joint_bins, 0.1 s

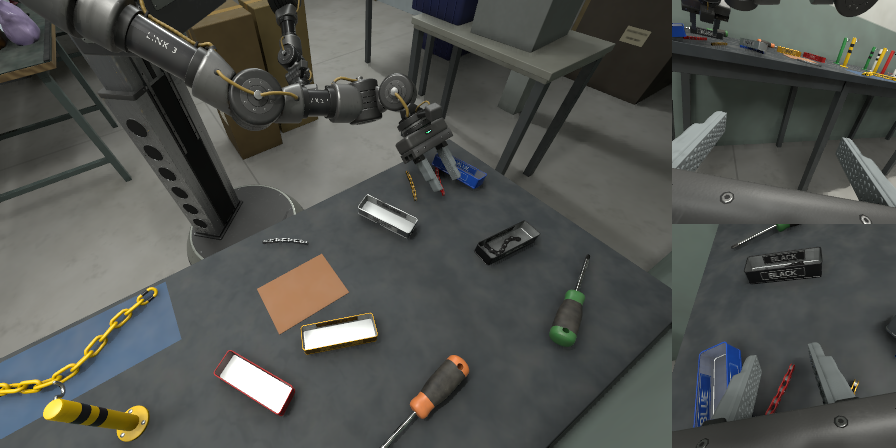R joints 49 -2 -54 45 42 -69 -136, 759 -201 40, 60 -50 -62, -64 -77 0, 48. L joints 18 47 -86 103 18 21 -150, 340 94 -16, 38 -92 -7, -92 -38 0, 110. Torso joints 732. Camera 668 -718 507, -19 59 -78, 97 23 -6

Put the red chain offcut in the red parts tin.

128 126 129 122 125 133 132 111 128 128 128 128 128 128 128 255 128
